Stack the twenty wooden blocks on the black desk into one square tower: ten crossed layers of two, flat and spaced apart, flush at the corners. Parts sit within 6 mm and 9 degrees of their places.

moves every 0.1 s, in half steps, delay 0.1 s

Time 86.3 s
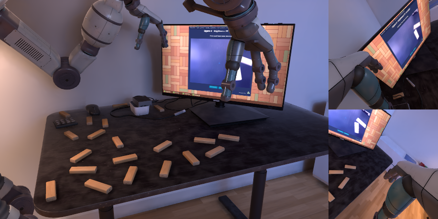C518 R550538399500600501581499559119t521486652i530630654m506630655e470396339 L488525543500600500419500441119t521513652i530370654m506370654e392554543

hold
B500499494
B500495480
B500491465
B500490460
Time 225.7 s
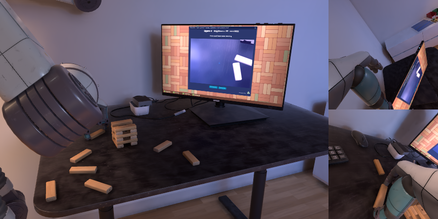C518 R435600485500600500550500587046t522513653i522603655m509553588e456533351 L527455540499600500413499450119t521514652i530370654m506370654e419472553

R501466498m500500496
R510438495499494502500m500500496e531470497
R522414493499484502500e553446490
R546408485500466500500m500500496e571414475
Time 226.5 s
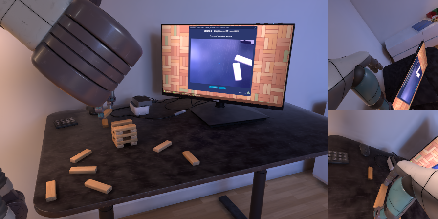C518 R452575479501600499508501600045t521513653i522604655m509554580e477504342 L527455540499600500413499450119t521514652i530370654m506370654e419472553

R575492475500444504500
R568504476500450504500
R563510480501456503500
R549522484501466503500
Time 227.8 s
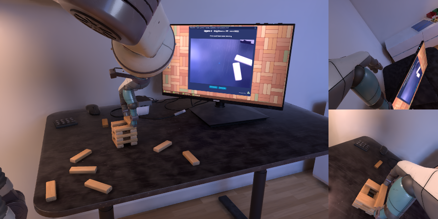C518 R471581473500600500461500592046t521513653i522604655m509555579e485489342 L527455540499600500413499450119t521514652i530370654m506370654e419472553

Rt500499500i500501500m500499500
Rm500499500
Ri500501500
Rt500499500i500501500
R500498500t500498500i500502500
R500494500t500493500i500506500m500500503
R500482500t500491500i500509500m500500507e505486498
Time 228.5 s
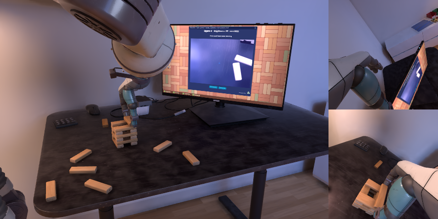C518 R470581473500600500461500592050t521510653i522607655m509554579e485489342 L527455540499600500413499450119t521514652i530370654m506370654e419472553

R499472504t500490500i500509500m500500510
R484466520500502500500
R466468541500504500500m500500506
R445480569500508500500m500500504
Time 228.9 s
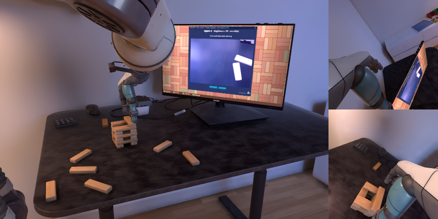C518 R468575475500600500462499592066t521500654i521616655m509554589e487487345 L527455539499600500413499450119t521514652i530370654m506370654e419472553

R430494591498510499500
R420512601498510499500e506552598
R420524603501510498500e497560601
R424540598503510499500
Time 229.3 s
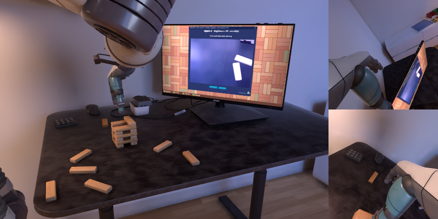C518 R453575494500600499468501595066t521499653i521617655m509554592e488498364 L527455540499600500413499450119t521514652i530370654m506370654e419472553

R426556590501510498500
R439572573501508498500
R455578554503506499500
R476566530503504499500
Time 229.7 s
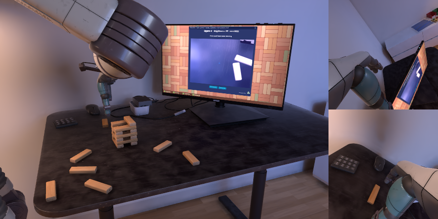C518 R439587512500600499474501597066t521499654i521617655m509554592e481513381 L527455540499600500413499450119t521514652i530370654m506370654e419472553

R492546510
R500524500
hold
hold
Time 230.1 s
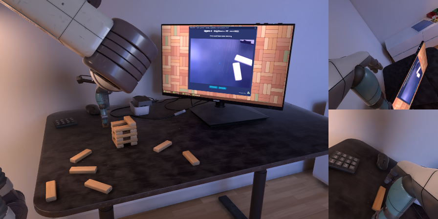C518 R437595515500600500476500597066t521499654i521617655m509554592e479517383 L527455540499600500413499450119t521514652i530370654m506370654e419472553

R500502500
hold
hold
R502508501t500502500i500497500
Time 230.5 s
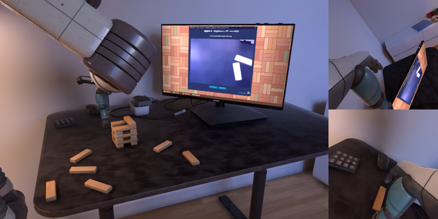C518 R437596515500600500476500597066t521499654i521617655m509554592e479517383 L527455540499600500413499450119t521514652i530370654m506370654e419472553

R502514501t500504500i500496500
R502518501i500496500
R499516502t500503500i500496500e499502504
R500512500t500503500i500496500e501500503
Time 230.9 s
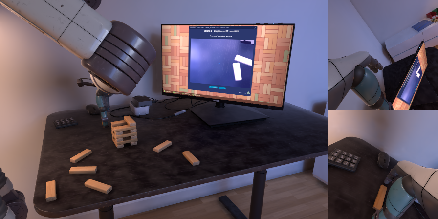C518 R437599515500600500476500597060t521503654i522613655m509554592e478518383 L527455540499600500413499450119t521514652i530370654m506370654e419472553

R500506500t500503500i500496500
R500504500t500503500i500496500
Rt500503500i500496500
Rt500503500i500495500
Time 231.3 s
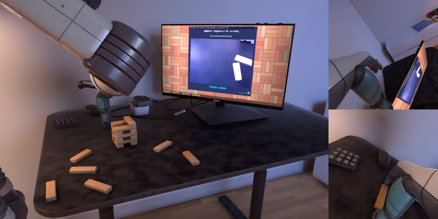C518 R437600515500600501475499597054t521507654i521609655m509554592e478518383 L527455540499600500413499450119t521514652i530370654m506370654e419472553

R501500498t500503500i500495500
Rt500503500i500495500
Rt500503500i500495500
Rt500503500i500495500
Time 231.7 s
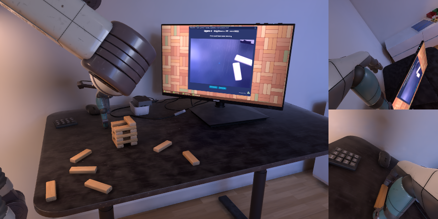C518 R437600515500600500476500597049t521510654i521605655m509554592e478518383 L527455540499600500413499450119t521514652i530370654m506370654e419472553

Rt500503500i500495500
R500500500t500501500i500498500
R500488500t500504500i501495500m500500499
R503472497t500508500i501492500m500499496
R511448483t500509500i501491500
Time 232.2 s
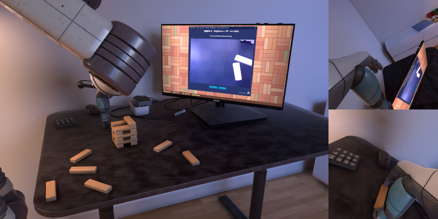C518 R437598515500600500476500597048t521510654i521603655m509554592e479517383 L527455540499600500413499450119t521514652i530370654m506370654e419472553

R516430461500496500500t501510500i501490500m500500496
R529428432500494500500m500500496
R540436410499492502500m500500496e532428414
R547450396499490502500m500500496e528422402
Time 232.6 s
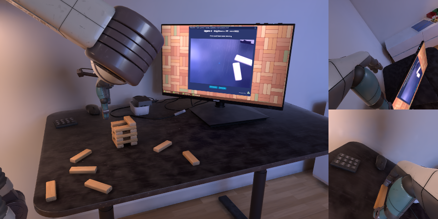C518 R442584505501600501473500596047t522511654i521602655m509554586e485506369 L527455540500600499413499450119t521514652i530370654m506370654e419472553

R548460392499488502500
R546472393499488504500t500510499m500500496
R545480401497490503500
R539492412497492501500
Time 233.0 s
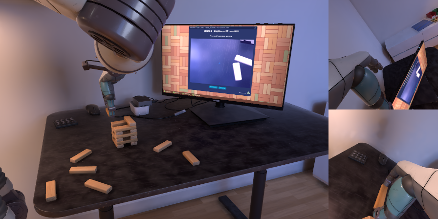C518 R452576482500600501465499594046t522511653i521602655m509554582e486492348 L527455540499600499413499450119t521514652i530370654m506370654e419472553

R531504426499492502500m500501498
R523518449
R515528471
R504530489497498501500m500501499
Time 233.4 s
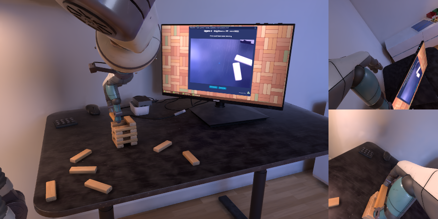C518 R458578469500600501461499592047t521511653i521602655m509555579e484487338 L527455539500600500413499450119t521514652i530370654m506370654e419472553

R501522496
R502510501
hold
hold
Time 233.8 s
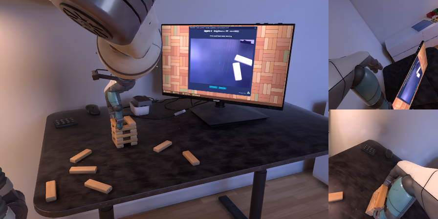C518 R459582468499600500460500592047t521511653i522602655m509555579e484488338 L527455540500600500413499450119t521514652i530370654m506370654e419472553

hold
Rt501507500i501493500
R500500500t500502500i500498500
Rt500499500i500501500
hold
Rt500499500i500501500
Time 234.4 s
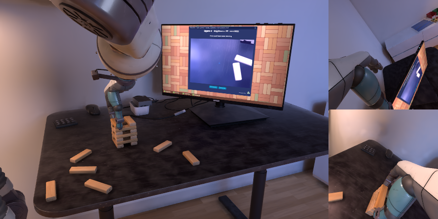C518 R459582468500600500461500592050t521510653i522603655m509555579e484488338 L527455540499600500413499450119t521514652i530370654m506370654e419472553

Rt500499500
R500498500t500497500i500503500
R500494500t500494500i500508500m500499504e504492501
R500484500t500492500i500510500m500500507e504486500
R500474500500502500500t500492500i500510500m500500507
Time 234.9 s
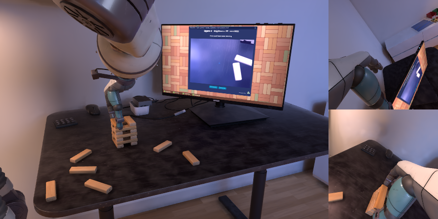C518 R459580468500600500460500592058t521504653i521611655m509555582e484487338 L527455540499600500413499450119t521514652i530370654m506370654e419472553

R496468492500512500500m500500508
R492470480500524500500m500500507
R487476465500540500500m500499506
R484480458500550500500
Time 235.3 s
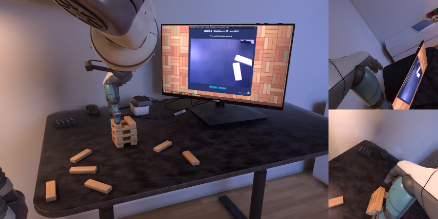C518 R457574464499600500477500597067t521499653i521617655m509555591e481485331 L527455540499600499413499450119t521514652i530370654m506370654e419472553

R481486453501556498500
R481490453501560498500
R481494453499560497500
R483496453499560497500
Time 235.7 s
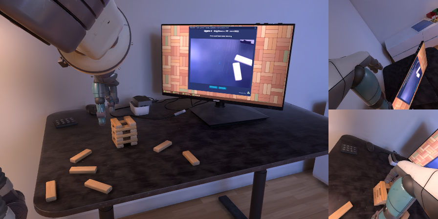C518 R453571454499600500519500598066t521499653i521617655m509554593e470489317 L527455540500600499413499450119t521514652i530370654m506370654e419472553

R483500453499560497500
R482504451499558497500
R482508451500558496500
R482510451500560496500e467532486
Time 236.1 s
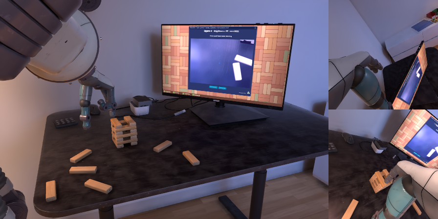C518 R450572444499600500559500581066t521499653i521617655m509554593e461495310 L527455540499600499413499450119t521514652i530370654m506370654e419472553

R481514453499560497500
R481518453498558499500
R481526453498558499500
R482532451496560499500
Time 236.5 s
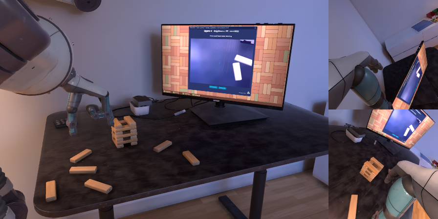C518 R446575433499600502587500549066t521499653i521617655m509554593e454502308 L527455540500600499413499450119t521514652i530370654m506370654e419472553

R482542451496560499500
R481552454497556497500e463558514
R483568460496548499500
R488576470496538499500
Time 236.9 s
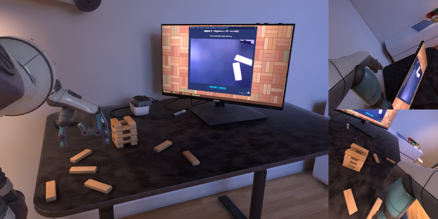C518 R442586424499600502599500510066t521499653i521617655m509554593e446512309 L527455540499600499413499450119t521514652i530370654m506370654e419472553

R494564483496522499500
R496544492
R499522497498502499500
hold
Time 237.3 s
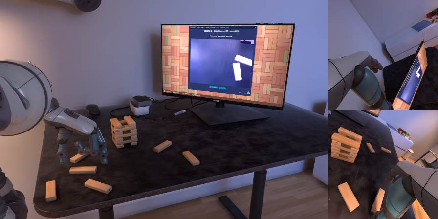C518 R442596421500600500600500500066t521499653i521617655m509554593e442517311 L527455540500600500413499450119t521514652i530370654m506370654e419472553

hold
hold
R496508499t500503500
R492516497t500506500i500496500
R492520497t500506500
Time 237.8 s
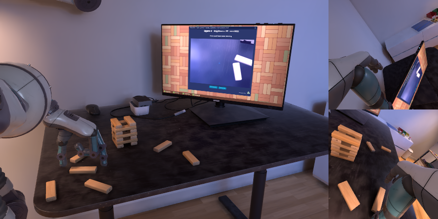C518 R441598421500600500600500500063t521502653i521616655m509554593e441518311 L527455540499600500413499450119t521514652i530370654m506370654e419472553

R496516499t500506500
R498512499t500506500i500497500
R500508500t500505500i500496500
Rt500505500e508496503
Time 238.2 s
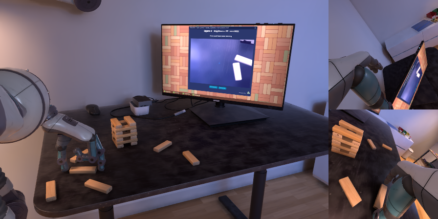C518 R440600421500600500600500500054t521509653i522611655m509554593e440519311 L527455540499600500413499450119t521514652i530370654m506370654e419472553

Rt500505500i500496500
Rt500505500i500496500
R498500499t500504500
Rt500504500i500496500
